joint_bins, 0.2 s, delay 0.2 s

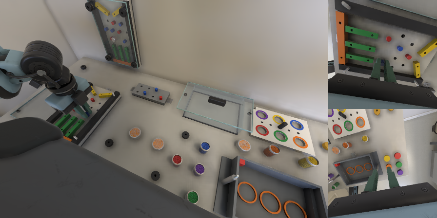R joints 131 79 -75 128 106 -107 51, 372 -366 182, 0 0 -100, 0 -100 0, 26. L joints 112 90 -85 134 -94 86 135, 349 394 37, 0 0 -100, 100 2 0, 11. Torso joints 318. Base. Camera 209 30 429, 55 24 -80, 40 -91 0

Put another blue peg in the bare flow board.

128 128 128 128 128 128 128 60 127 128 128 128 127 127 128 16 128 128 128 128
